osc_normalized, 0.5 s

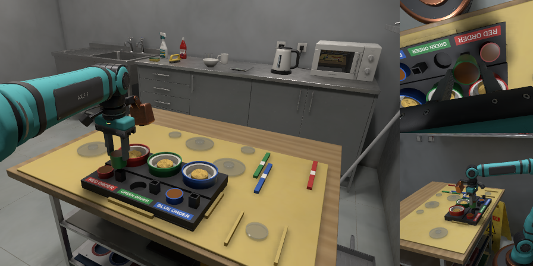R 435 88 134, 0 1 -100, 11 99 1, 48. Camera -148 -383 527, 86 31 -41, 35 -94 2

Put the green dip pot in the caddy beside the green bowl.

[-0.034, -0.277, -0.255, 0.000, 0.000, 0.000, 0.17]
